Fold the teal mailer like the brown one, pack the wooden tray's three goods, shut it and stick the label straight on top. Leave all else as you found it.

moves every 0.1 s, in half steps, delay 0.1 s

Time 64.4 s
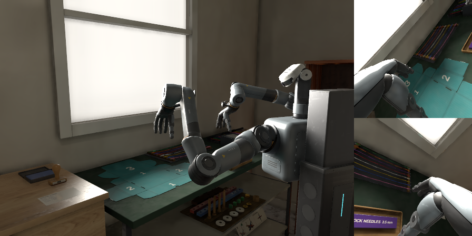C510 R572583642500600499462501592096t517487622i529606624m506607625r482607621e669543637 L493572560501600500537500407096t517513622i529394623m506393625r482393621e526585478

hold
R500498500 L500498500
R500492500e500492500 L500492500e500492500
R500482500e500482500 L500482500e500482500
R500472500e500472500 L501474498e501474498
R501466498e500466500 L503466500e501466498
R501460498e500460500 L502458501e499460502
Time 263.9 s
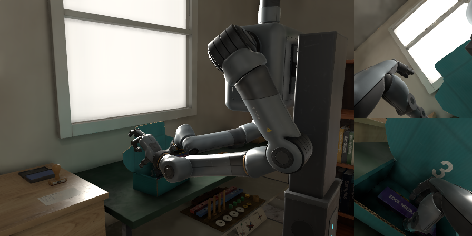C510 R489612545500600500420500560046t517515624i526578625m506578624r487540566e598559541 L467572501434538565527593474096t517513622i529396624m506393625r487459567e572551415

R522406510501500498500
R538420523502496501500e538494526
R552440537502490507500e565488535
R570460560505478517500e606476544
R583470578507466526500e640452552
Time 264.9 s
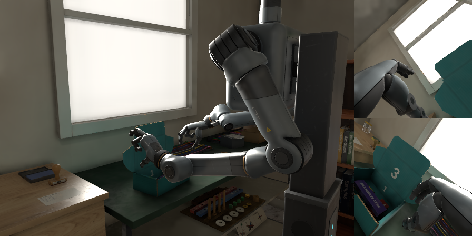C510 R517587571469595502408469526046t517515624i526578625m506578624r487540566e642539558 L467572501434537565526593474096t517513622i529396624m506393625r487459567e571551413

Le467498455
R500502500 L500498500502500501500e464498455
Le462496458
Le459494459
Le454494458
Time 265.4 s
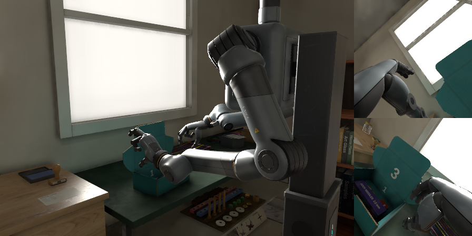C510 R517588571469595502408469526046t517515624i526578625m506578624r487540566e642539559 L467572501434537565526593474096t517513622i529396624m506393625r487459567e559550398

Le449492458
L497500497e443488459
L499498502e435486460
Le428484462
R508498512503494505500 L501496508e432486473
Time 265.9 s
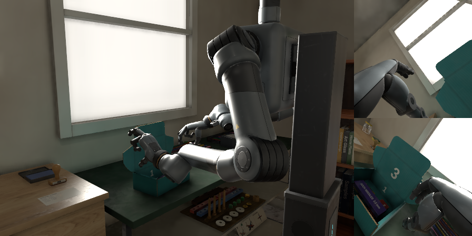C510 R517588571469595502408469526046t517515624i526578625m506578624r487540566e642539559 L467572501434537565527593474096t517513622i529396624m506393625r487459567e547548389

R532492549508478522500 L504494527e463502501
R549488579514468537500 L510490554
R545482581516474541500 L518486589
R521482563514490537500 L519484610
R490480544513512539500 L512486613500502500500
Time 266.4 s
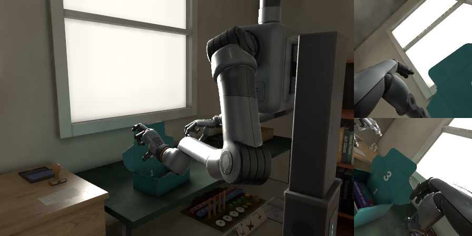C510 R524583587443582505418442505046t517515624i526578625m506578624r487540566e650530561 L470569519434537565527593474096t517513622i529396624m506393625r487459567e541554399

R469480526511530540500 L502490602
R463480517510542539500 L491496581
R466482513508548535500e419606336 L485500563e473516555
R471488510504542529500 L485504550e455510536
R477492507502534523500 L487506541e455506527
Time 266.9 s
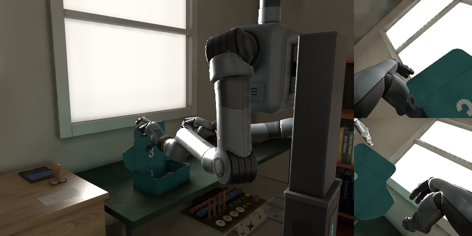C510 R516578594426559531444420521046t517515624i526578625m506578624r487540566e640553532 L468568539434537566526593474096t517513622i529396624m506393625r487459567e539560416

R485496503503520513500 L491504524e473502514
R494498501
L502500501
hold
hold
